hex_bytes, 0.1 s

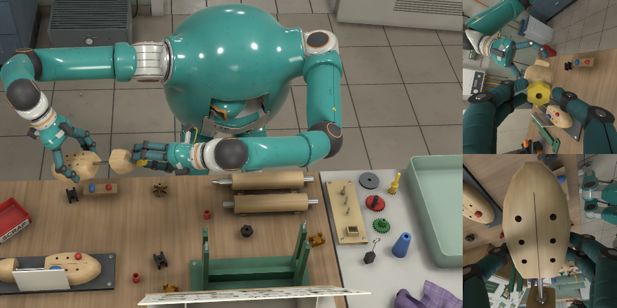R -313 1205 968, 46 88 -12, 25 0 97, 68, tips 0 -45 145, 12 42 146, -12 39 146. L -156 1130 923, -87 43 25, 48 85 20, 33, tips 0 26 146, 12 -24 147, -12 -25 147. Base. Camera 1408, 4 77 64, 100 -5 0

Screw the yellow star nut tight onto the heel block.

8008008008008008009378008008008008008008008008007FC80A801800800800C3B8008248008007E38008007E0800800800800
